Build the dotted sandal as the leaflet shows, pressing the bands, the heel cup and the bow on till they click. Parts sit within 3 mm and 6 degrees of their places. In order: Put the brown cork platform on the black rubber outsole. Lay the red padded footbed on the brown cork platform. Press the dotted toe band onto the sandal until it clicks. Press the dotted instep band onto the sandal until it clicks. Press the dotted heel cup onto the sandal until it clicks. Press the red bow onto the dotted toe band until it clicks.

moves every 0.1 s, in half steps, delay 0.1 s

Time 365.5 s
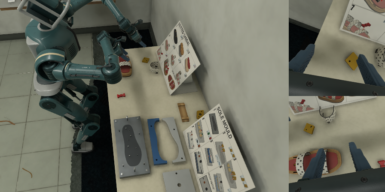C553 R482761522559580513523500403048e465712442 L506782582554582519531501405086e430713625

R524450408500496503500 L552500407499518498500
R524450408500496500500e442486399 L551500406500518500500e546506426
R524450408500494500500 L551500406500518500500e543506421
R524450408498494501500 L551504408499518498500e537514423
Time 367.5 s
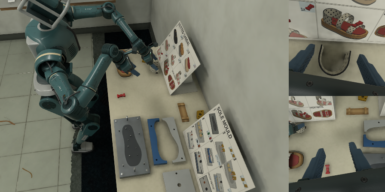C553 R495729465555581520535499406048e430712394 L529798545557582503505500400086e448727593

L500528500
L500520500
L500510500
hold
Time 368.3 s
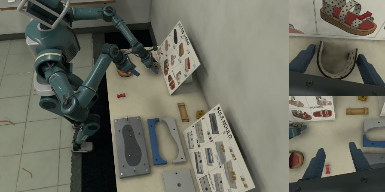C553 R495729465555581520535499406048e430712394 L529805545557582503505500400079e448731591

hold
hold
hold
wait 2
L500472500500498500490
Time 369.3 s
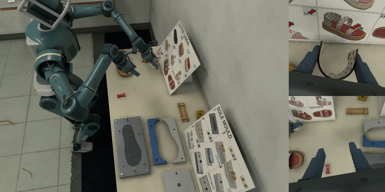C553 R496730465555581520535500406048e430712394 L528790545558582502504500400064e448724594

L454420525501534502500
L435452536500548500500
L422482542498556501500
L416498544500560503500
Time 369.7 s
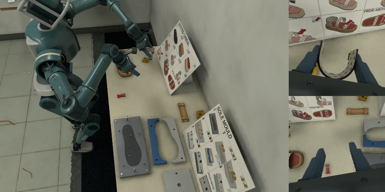C553 R496729465555581520535500406048e429711394 L517776551556582487476501403064e441713610

L413502543500560503500
L412502542500560500500
L413502543500562500500
L413504546500562503500
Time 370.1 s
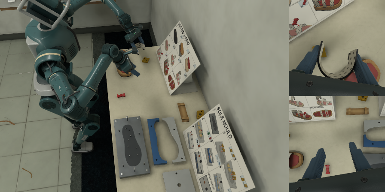C553 R496729465555581520535500406048e429711394 L498775560545582464436501423064e425714630

L412504545500562503500
L412506545500562500500
L413512546500560500500
L425536540498550501500
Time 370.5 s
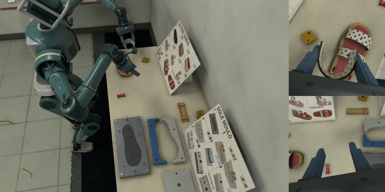C553 R496729465555581520535500406048e429711394 L479776570524582448408502460064e409719642

L444560532500538503500
L467570518501524502500
L484566509500510500500e502518499
L495550503e508508497
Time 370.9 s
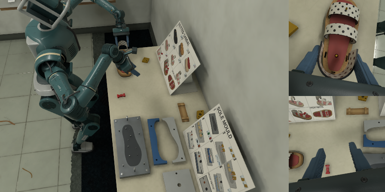C553 R496729465555581520535499406048e429711394 L469788576510582444401501483064e402725646

L501532502e505510497
L500516500e502508499
hold
hold
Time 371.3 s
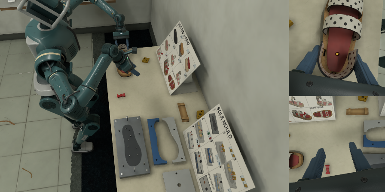C553 R495730465555581520535499406048e429711394 L468795576510582444401501483064e403727645

hold
hold
L497502500500498500500
L494506499500496500500
L494508499500496500500
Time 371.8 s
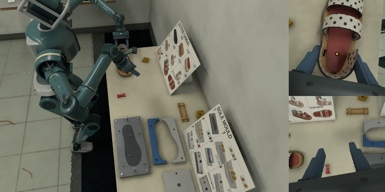C553 R496729465555581520535499406048e429712394 L468795576511582444402501483064e403727645

L498510501
L501512502
L500512500
L500510500
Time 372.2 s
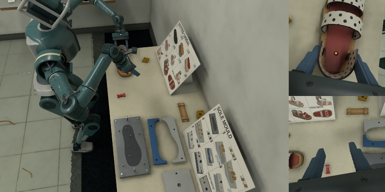C553 R496729465555581520535499406048e429712394 L468797576512582444402501481064e402728645

L500510500
L500512500
L500512500499500498500
L500512500
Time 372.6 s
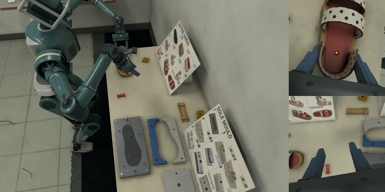C553 R496729465555581520535499406048e429712394 L468799576512582444402501481064e403729645

L500510500
L500514500
L502518499
L500500500500500500500
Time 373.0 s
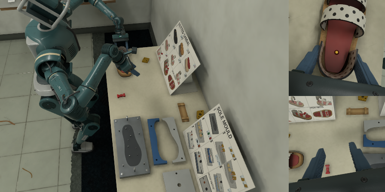C553 R495729465555581520535499406048e429712394 L467800576512582443402501481064e403729645

hold
hold
L502500499
hold
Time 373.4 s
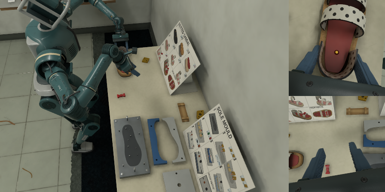C553 R496730465555581520535499406048e429712394 L467800576511582443402501481064e402729645

hold
hold
L502500499500500500522
hold
hold
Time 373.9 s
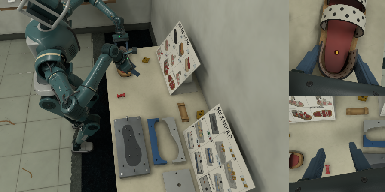C553 R496729465555581520535499406048e429712394 L468800576511582443402500481069e403729645

hold
hold
hold
L499490498
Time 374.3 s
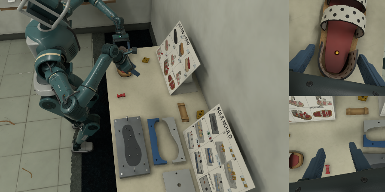C553 R496729465555581520535499406048e429712394 L468800576511582443402501481086e403729645

L499466498
L500442490
L500426466502498499500
L500432441502498499486
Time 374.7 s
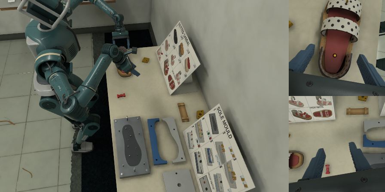C553 R496729465555581520535499406048e429712394 L468791574512582444402501481086e402727646

L502456416500498500500
L502480398e563484468
L500494395500498500500e572484457
L502500394500496500500e575484450
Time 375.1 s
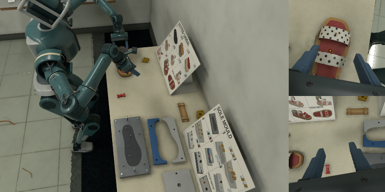C553 R496729465555581520535499406048e429711394 L468783555513582444402501479072e411723641

L502502394
L502498394500496500500
L500500395
L502500394500496500500
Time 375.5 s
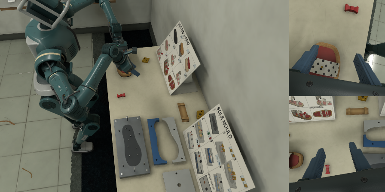C553 R496729465555581520535499406048e429711394 L469783531514582445403501477072e428720628

L502500394e561492416
L502500394e555492411
L503500396500496500500e546494409
L503504396
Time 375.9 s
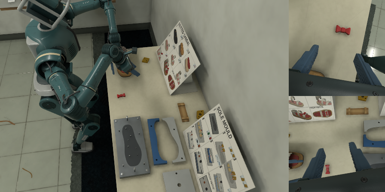C553 R496729465555581520535499406048e429712394 L470783507515582445403500475072e441719610

L503512400499496498500
L502526416
L500546441
L502554467
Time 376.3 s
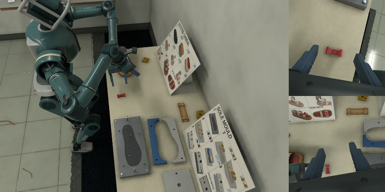C553 R496729465555581520535499406048e430712394 L470787487516582445404501473072e449721590

L502544489
L500528500
hold
hold
